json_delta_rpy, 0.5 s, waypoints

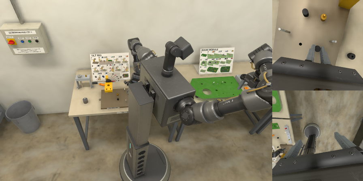R 410 -285 652, 0 0 -100, 0 -100 0, 110. L 5 514 57, -33 10 -94, 28 96 0, 18. Base. Camera -437 -650 1341, 29 64 -71, 92 -39 3

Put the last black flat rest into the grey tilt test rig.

{"right": {"position": {"x": -0.3, "y": -0.2, "z": 0.0}}, "left": {"position": {"x": 0.3, "y": 0.2, "z": -11.0}, "grip": 0.10}}
